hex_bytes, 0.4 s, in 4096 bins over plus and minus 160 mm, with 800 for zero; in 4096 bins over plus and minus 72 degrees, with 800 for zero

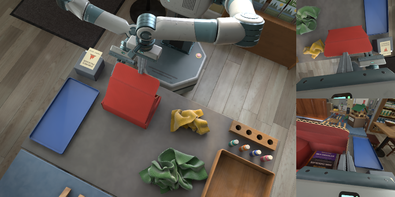R -123 1082 487, -38 46 -80, -91 -1 42, 2. L 14 944 487, -5 99 -12, -90 0 43, 0. Base. Camera 1224, 4 93 35, 100 -5 0

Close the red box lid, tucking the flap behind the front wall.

7FF7FE806800800800FFF6FC7FE9A67FC9B07FCFFF800800800
